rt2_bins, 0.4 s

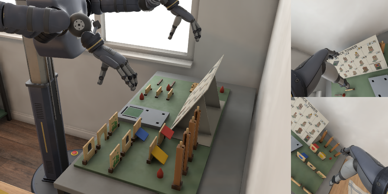R 412 -436 351, 1 1 -100, 100 -2 1, 96, tips 15 -12 123, 21 106 124, 4 106 125, -13 107 122, -28 104 102. L 609 -46 401, 0 0 -100, -100 0 0, 96, tips 15 12 123, 21 -106 124, 4 -106 125, -13 -107 122, -28 -104 102. Base. Camera 648 -1292 784, -14 87 -48, 99 17 2

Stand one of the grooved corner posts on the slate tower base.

0 159 110 119 138 120 116 0 128 128 128 128 128 128 128 128 128 128 128 128 128 128 128 128 128 128 128 128 128 0 128 128 128 128 128 128 128 128 128 128 128 128 128 128 128 128 128 128
